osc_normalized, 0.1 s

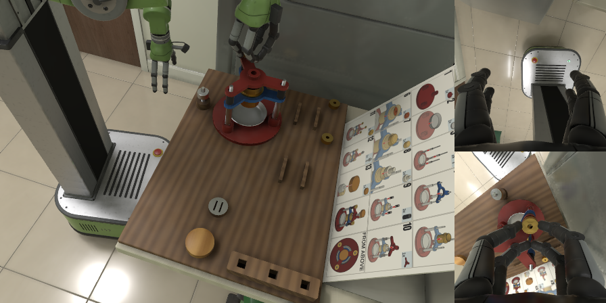R 497 -99 1035, 0 0 -100, 65 76 0, 22, tips 18 -19 146, 18 19 146, -18 7 142, -18 -6 142. L 208 161 696, 0 0 -100, 0 -100 0, 126, tips 18 74 147, 18 -74 147, -18 -74 147, -18 74 147. Base. Camera 483 -732 1526, -2 58 -81, 99 11 6

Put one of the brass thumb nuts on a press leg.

[-0.022, -0.013, 0.000, -0.001, 0.000, -0.351, 0.88, 0.000, 0.000, 0.000, 0.000, 0.000, 0.000, 0.000, 0.000, 0.000, 0.000, 0.000, 0.000, 0.000, 0.000, 0.000, 0.000, 0.000, 0.000, -1.00, 0.000, 0.000, 0.000, 0.000, 0.000, 0.000, 0.000, 0.000, 0.000, 0.000, 0.000, 0.000, 0.000, 0.000, 0.000]
